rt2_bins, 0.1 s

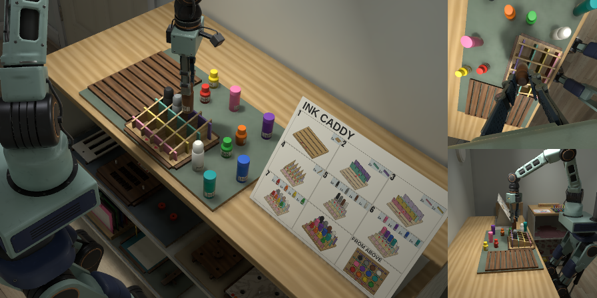R 475 34 989, 1 0 -100, -82 -57 -1, 27. Base. Camera -274 -828 1910, 51 48 -71, 72 -69 5

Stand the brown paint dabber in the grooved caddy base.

0 127 128 126 128 128 128 253 128 128 128
